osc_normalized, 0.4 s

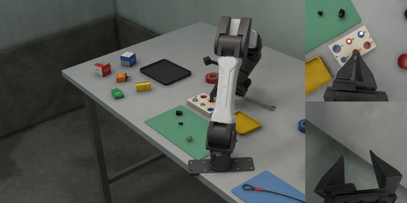R 398 -296 114, -7 2 -100, 5 100 2, 75. L 420 301 51, 4 52 -85, 100 -8 -1, 8. Camera -1198 371 964, 86 8 -50, 4 -100 -9

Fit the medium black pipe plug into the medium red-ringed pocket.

[0.000, 0.000, 0.000, 0.000, 0.000, 0.000, -1.00, 0.004, 0.001, -0.052, 0.000, 0.000, 0.000, 0.91]
